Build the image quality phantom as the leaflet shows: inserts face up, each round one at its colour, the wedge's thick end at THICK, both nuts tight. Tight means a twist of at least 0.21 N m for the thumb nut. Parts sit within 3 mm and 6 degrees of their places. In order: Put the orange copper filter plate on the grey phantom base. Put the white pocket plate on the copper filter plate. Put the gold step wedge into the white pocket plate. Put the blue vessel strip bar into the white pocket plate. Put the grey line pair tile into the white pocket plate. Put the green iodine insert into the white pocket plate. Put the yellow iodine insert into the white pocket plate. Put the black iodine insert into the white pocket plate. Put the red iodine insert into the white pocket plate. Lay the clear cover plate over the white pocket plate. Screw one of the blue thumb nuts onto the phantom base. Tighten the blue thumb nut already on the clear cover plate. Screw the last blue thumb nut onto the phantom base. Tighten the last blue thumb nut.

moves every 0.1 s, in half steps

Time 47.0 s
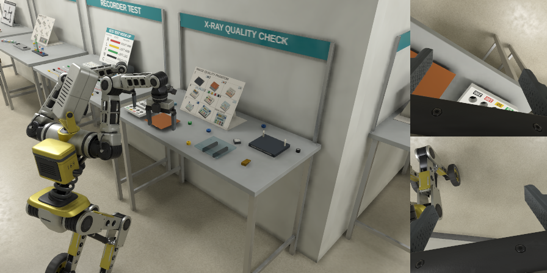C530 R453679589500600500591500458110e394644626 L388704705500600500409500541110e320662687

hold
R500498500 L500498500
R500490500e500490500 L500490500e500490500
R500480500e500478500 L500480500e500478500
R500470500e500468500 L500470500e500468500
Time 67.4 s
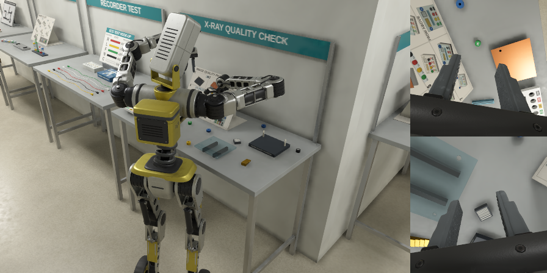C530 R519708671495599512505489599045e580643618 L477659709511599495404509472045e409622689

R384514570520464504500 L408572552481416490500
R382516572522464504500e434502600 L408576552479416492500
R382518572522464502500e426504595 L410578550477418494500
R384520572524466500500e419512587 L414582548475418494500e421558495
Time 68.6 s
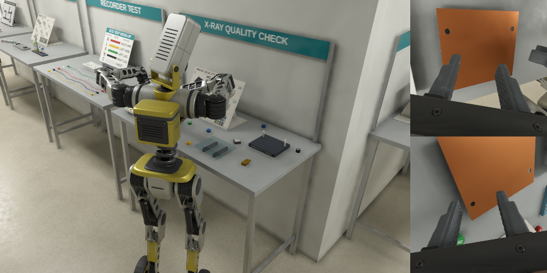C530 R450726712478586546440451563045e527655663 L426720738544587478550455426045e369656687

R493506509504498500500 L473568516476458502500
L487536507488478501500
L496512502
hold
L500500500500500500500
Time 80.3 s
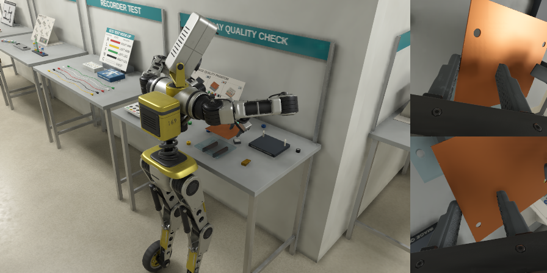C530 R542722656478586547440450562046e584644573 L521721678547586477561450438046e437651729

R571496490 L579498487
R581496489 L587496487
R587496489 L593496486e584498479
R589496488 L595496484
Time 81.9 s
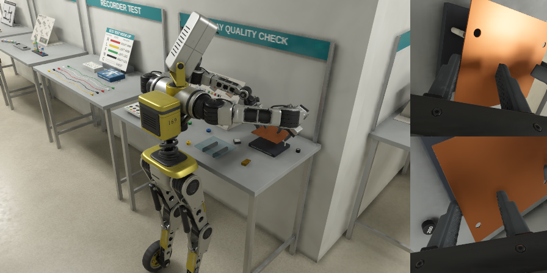C530 R602723646478586547439450562046e583652559 L581722668547586477561450438046e489659704

hold
R492504501 L500504498
R488510499 L496510494
R488516497 L494516495
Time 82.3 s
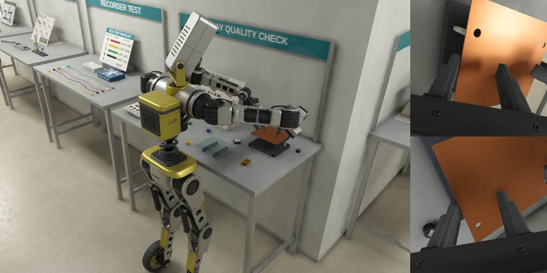C530 R601725645478586547439451562046e583653559 L580724667547585477561450438046e488660705

R490518499 L496518494
R492512501 L498514496
L502504498
hold
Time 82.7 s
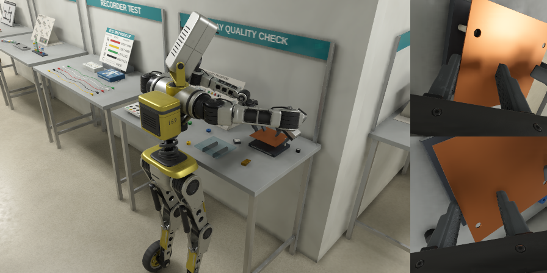C530 R600727645478586547439450562046e583654559 L579727667547585477561450438046e488661705

hold
L502498498
R496500502 L502500498
R496504502 L502504498
R496508502 L502508498
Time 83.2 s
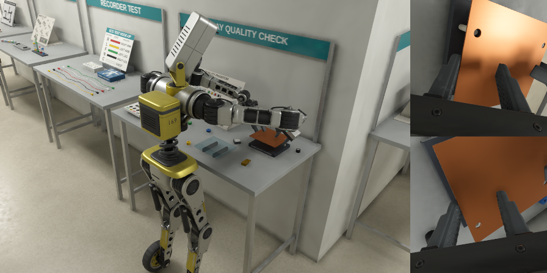C530 R600728645478586547439450562046e583654559 L579728667547585477561450438046e488662705

R498510504 L502512498
R498510504 L502512500
R496506504 L502508500
R496500502
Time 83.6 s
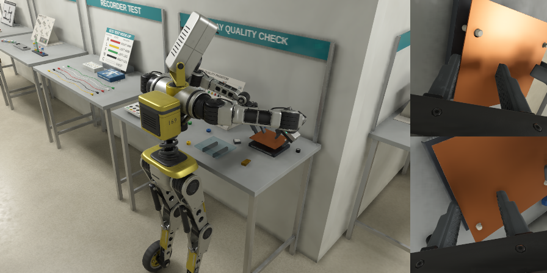C530 R600731645478586547439450562046e583655559 L579730667547585477561450438046e488663704

hold
hold
R496512502 L504514500
R496526502 L504528500
R498528504 L502528498
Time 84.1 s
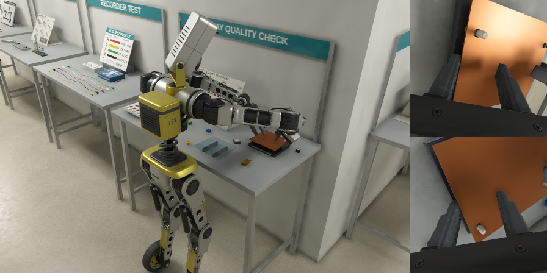C530 R600734645478586547439451562046e583657560 L579733667547585477561450438046e488665703

R498520502 L502520498
R500508500 L498512502
R504506496 L495504506
R505506494 L493504509
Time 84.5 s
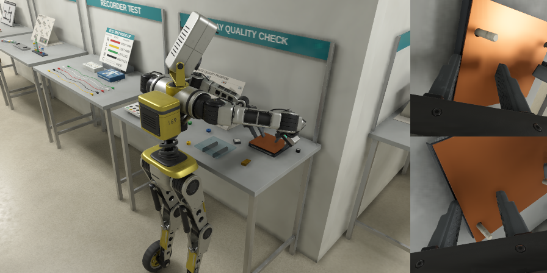C530 R601736645478585547439450562044e584658561 L578736667547585477561450438046e488667704

R507506491 L495502508
R507506491 L497502508
R505502494 L497500508
L496500504
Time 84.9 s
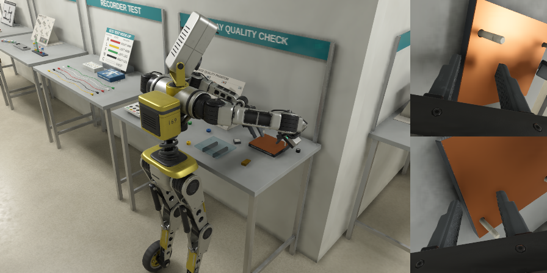C530 R602737643478585547439450562045e583659560 L577736669547585477560450438045e487667705

hold
hold
hold
R504484496 L496486504500500500480
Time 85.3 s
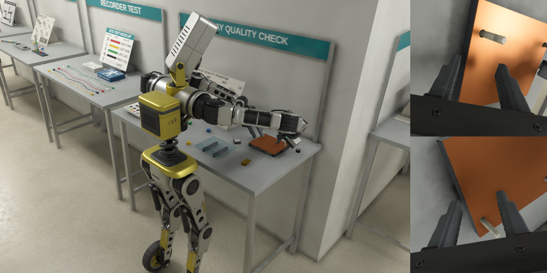C530 R602737643477585547439450562045e583659560 L577737669547585477560450438045e486667705

R509468491 L491468509e495472514
R511452489e499474484 L489450513
R511442489 L483444513
R507440493 L462450525502504502500
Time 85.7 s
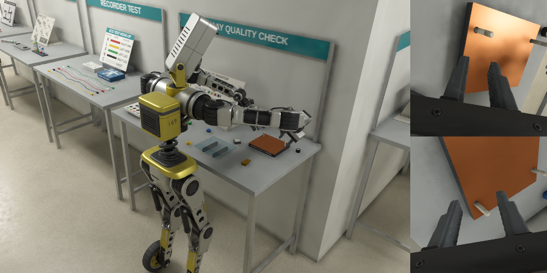C530 R605725640478585547439450562045e583654557 L573725672547585477560450438025e484660709

R502448498 L439462535506510501500
R500454500 L412474550512518501500
R500462500 L391482562516524503500
R498478500 L383488566518528504500
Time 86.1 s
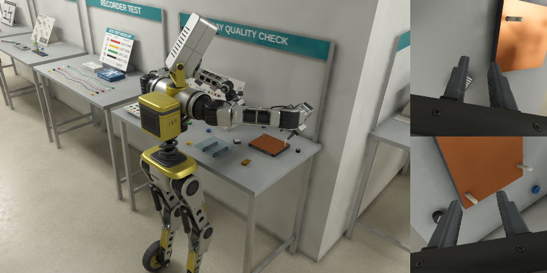C530 R605716640478585547439450562045e582651554 L552720684543588480551458425025e468653721

L381492566518530504500e399474541
R500500500 L381496566516530505500
L381496566516530505500
L379498567517532507500
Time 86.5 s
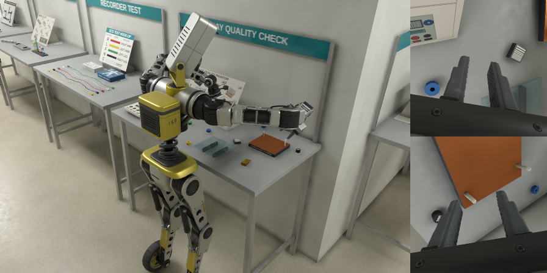C530 R605716640477585547439450562045e582650554 L529718697537591482536468412025e443649729

L381498566517532507500
L381500566517530507500e387494494
L379502567515532507500e386498486
L379502567515532507500
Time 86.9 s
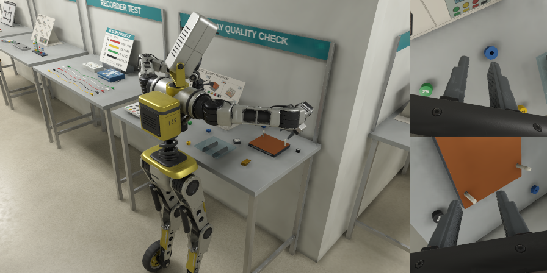C530 R605716640477585547439450562045e582650554 L500717713529595486512482402025e417649728

L379504569515532507500
L379506569513532509500
L381502568513532509500
L381502568513532509500
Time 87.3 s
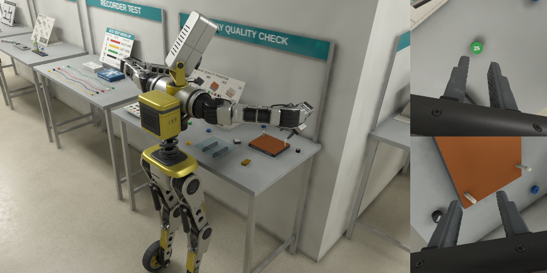C530 R605716640477585547439450562045e582649554 L474718728521597490488492401025e395651719

L379504569511532509500e427524450
L379506569511532509500e438524451
L379504569511532509500e448518452
L379504569509532509500e460514457
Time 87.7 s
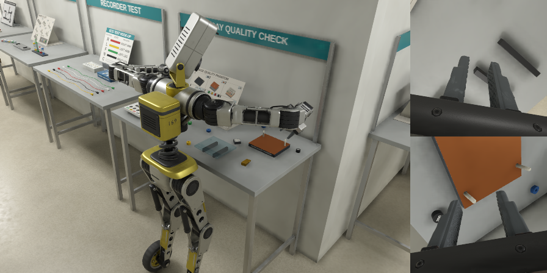C530 R605716640478585547439450562045e582650554 L447719742514599493465499406025e381656708

L379508569509534509500e469516465
L379508569509534509500
L379508567509532511500
L379508569507532511500
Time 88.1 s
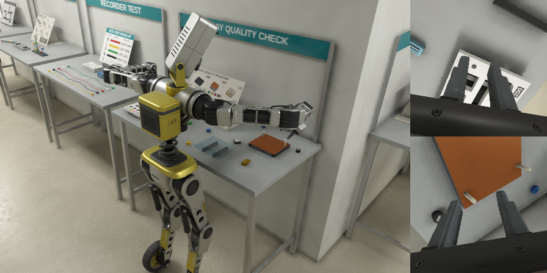C530 R605716640478585547439450562045e582650554 L424720755507600497445501416025e375658701

L383508566507532509500
L402508555505526510500
L427508542505520508500
L462504525
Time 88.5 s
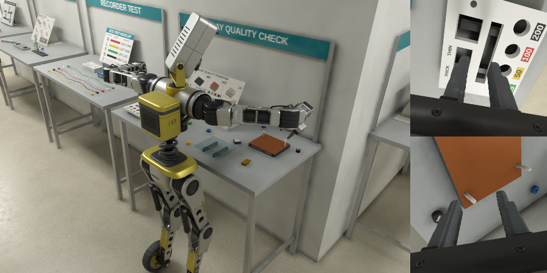C530 R605716640477585547439450562045e582650554 L402722767501600499429500430025e375657701

hold
L498500502
L500500500500500502500
L498508502
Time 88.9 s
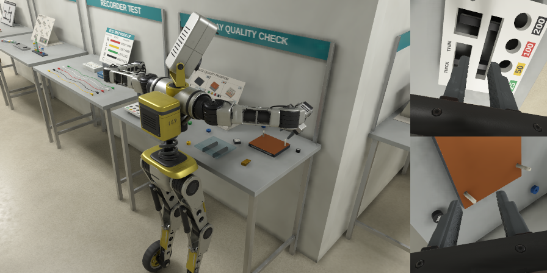C530 R605716640478585547439450562045e582650554 L401722768500600500428500430025e375657701

L495542508
L491576513
L493572511
L498548504
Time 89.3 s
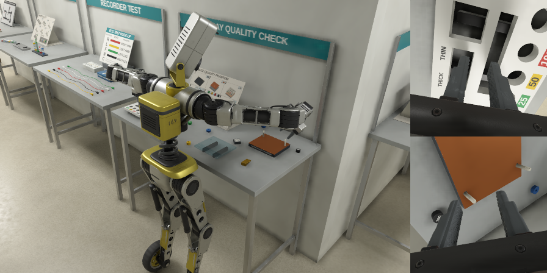C530 R605716640478585547439450562045e582650554 L400736770500600499429499430025e378656705

L500528500
L500518498
L500508500
hold
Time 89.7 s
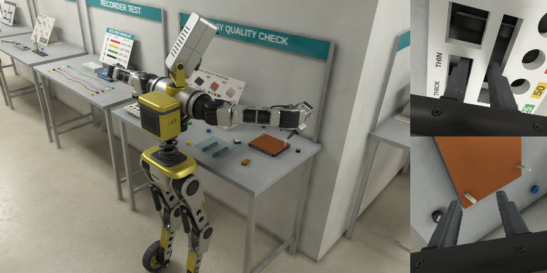C530 R605716640478585547439450562045e582650554 L400739770500600500429500430025e379656707

L500500500
hold
L500500500500500500475
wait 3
L500498500
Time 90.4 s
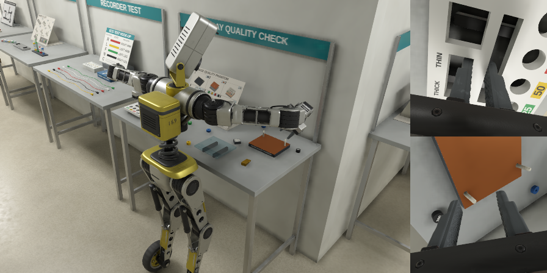C530 R605716640477585547439450562045e582650554 L400739770500600500429500430017e379656707

L500488500
L500472498e491506487
L503448486e475510470
L505426465e464512457
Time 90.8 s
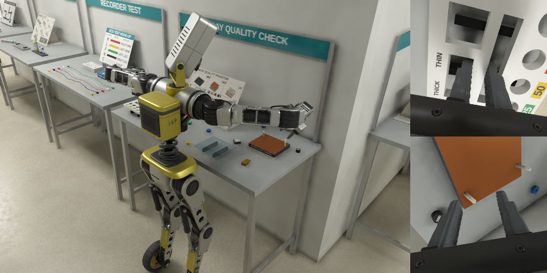C530 R605716640477585547439450562045e582650554 L400731768500600500428500430017e376658703

L510422433e455516438
L516428402e449520420
L518444382e452520412
L517462370e460516411
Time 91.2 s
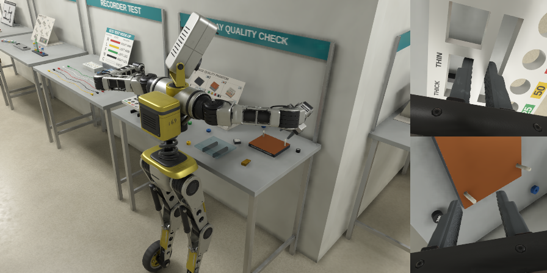C530 R605716640477585547439450562045e582650554 L403717745500600501429500430017e366662687

L519476368e466514407
L519482370e474512408
L517484392e484508425
L513488419
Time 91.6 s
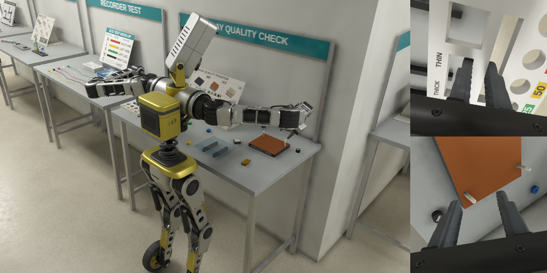C530 R605716640478585547439450562045e582650554 L407713722500600501429500430017e360665667

L506492455
hold
hold
hold
